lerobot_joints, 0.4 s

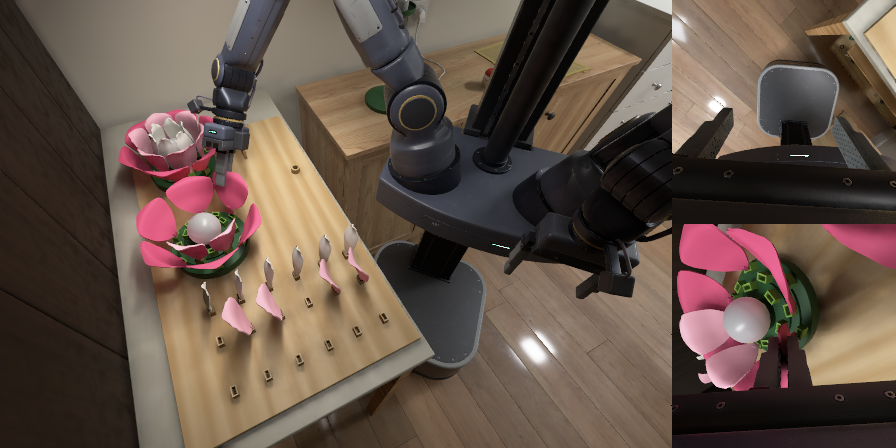R joints 68 17 -10 111 58 43 -41, 273 -552 130, 60 5 -80, -79 -8 -60, 6. L joints -32 14 -2 127 -22 51 45, 301 100 203, 0 0 -100, 0 -100 0, 100. Torso joints 571. Base. Camera 666 -121 684, -55 -22 -80, -39 92 2
{"right_j1.pos": 68.1, "right_j2.pos": 17.2, "right_j3.pos": -10.3, "right_j4.pos": 111.1, "right_j5.pos": 58.0, "right_j6.pos": 43.1, "right_j7.pos": -40.9, "right_grip.pos": 6, "left_j1.pos": -31.6, "left_j2.pos": 14.3, "left_j3.pos": -2.2, "left_j4.pos": 127.3, "left_j5.pos": -21.9, "left_j6.pos": 50.8, "left_j7.pos": 45.3, "left_grip.pos": 91, "t1.pos": 570.6, "forward.pos": 0.0, "left.pos": 0.0, "turn_left.pos": 0.0}

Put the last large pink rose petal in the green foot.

{"right_j1.pos": 68.0, "right_j2.pos": 17.3, "right_j3.pos": -10.2, "right_j4.pos": 111.3, "right_j5.pos": 58.3, "right_j6.pos": 42.8, "right_j7.pos": -41.0, "right_grip.pos": 5, "left_j1.pos": -31.6, "left_j2.pos": 14.3, "left_j3.pos": -2.2, "left_j4.pos": 127.3, "left_j5.pos": -21.9, "left_j6.pos": 50.8, "left_j7.pos": 45.2, "left_grip.pos": 91, "t1.pos": 570.5, "forward.pos": 0.0, "left.pos": 0.0, "turn_left.pos": 0.0}
